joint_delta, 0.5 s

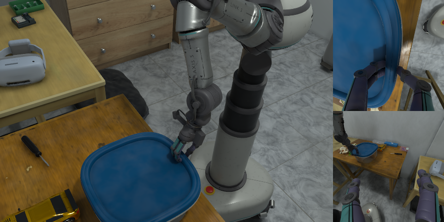R joints 146 65 52 137 -50 -20 69, 278 -61 346, 33 85 -41, 94 -33 6, 83, tips 0 -50 96, 8 49 97, -8 49 97. L joints 135 25 -60 128 -75 32 67, 156 439 116, 20 19 -96, -68 -68 -27, 14, tips 0 17 95, 8 -9 97, -8 -9 97. Torso joints 302. Camera 92 963 760, 14 -71 -69, -97 -23 3

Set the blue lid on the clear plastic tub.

L502500505488457482543486t500490496i500509496m500509496
